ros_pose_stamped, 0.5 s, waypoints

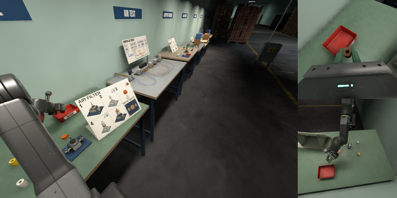R 783 -154 129, 55 -44 -71, -63 -78 0, 25. Base. Camera -112 -68 677, 51 -63 -58, -77 -63 0
pose: {position: {x: 0.7832, y: -0.1535, z: 0.1291}, orientation: {x: 0.873, y: -0.306, z: 0.358, w: 0.127}}
gripper: {position: 0.0253}
base: {forward: 0.0000, left: 0.0000, turn_left: 0.000}

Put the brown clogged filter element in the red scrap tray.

pose: {position: {x: 0.8703, y: -0.1720, z: 0.1092}, orientation: {x: 0.870, y: -0.309, z: 0.360, w: 0.131}}
gripper: {position: 0.0000}
base: {forward: 0.0000, left: 0.0001, turn_left: 0.000}
